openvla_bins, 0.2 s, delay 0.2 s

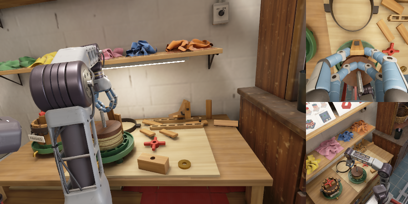R -213 29 834, 18 91 38, 98 -14 -13, 26, tips 19 -20 146, 18 22 147, -18 6 142, -18 -5 142. Base. Camera 458, -11 -95 -31

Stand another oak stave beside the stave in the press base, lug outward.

128 128 127 127 128 129 22 128 128 128 128 128 128 128 128 128 128 128 128 128 128 128
